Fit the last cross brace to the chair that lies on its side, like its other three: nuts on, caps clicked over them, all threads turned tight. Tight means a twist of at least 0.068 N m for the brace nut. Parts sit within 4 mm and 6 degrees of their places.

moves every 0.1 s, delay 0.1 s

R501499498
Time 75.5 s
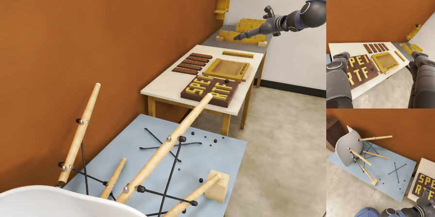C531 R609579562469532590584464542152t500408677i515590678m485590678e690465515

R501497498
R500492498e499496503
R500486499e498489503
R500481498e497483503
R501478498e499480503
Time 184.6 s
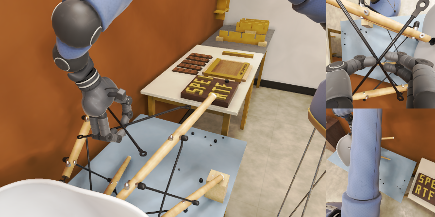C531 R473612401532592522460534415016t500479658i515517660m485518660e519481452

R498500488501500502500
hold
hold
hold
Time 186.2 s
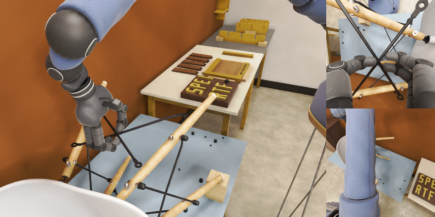C531 R468617398530593522459534415016t500479658i515517660m485518660e517485446

R483523501
R486523502
R492522500500500501500
R497517500e495515495
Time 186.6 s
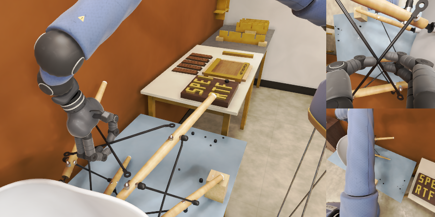C531 R462627399530593521459533415016t500479658i515517660m485518660e514494444

R501510500
hold
hold
hold
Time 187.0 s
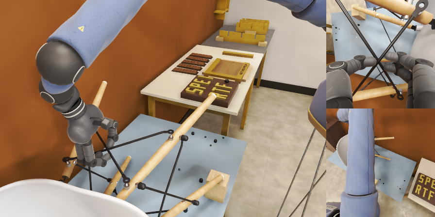C531 R461630399529593521459532415016t500479658i515517660m485518660e513495444

hold
hold
R501498499
R500498499
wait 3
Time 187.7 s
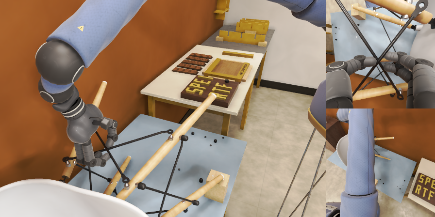C531 R461630399529593521459532415016t500479658i515517660m485518660e513495444

R502499499
R502500499
R502501499499501501500
R502501499
R502500500
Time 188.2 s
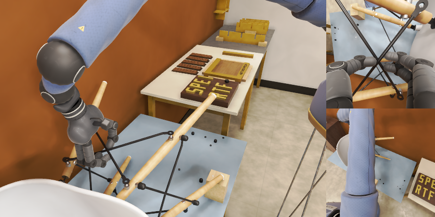C531 R461631399529594520458531415016t500479658i515517660m485518660e513496446

R502499499
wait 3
R501499499
hold
R502500499
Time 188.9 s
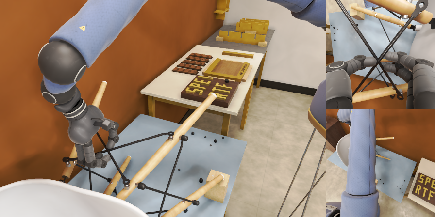C531 R461631399529594520458531415016t500479658i515517660m485518660e513496446

R502500499
R501501499
R501501499
R501501499
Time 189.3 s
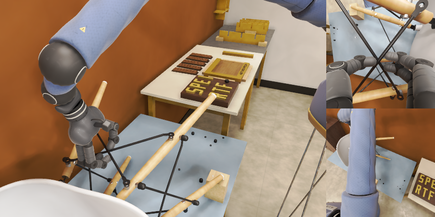C531 R461632399529594520458531415016t500479658i515517660m485518660e513497446

R502502499
R502502499
R501502499
R501501499
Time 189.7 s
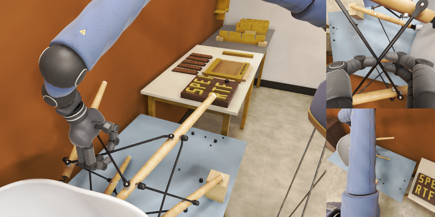C531 R462634399529594520458531415016t500479658i515517660m485518660e512498446

R501501499
R502501499
R502498499
hold
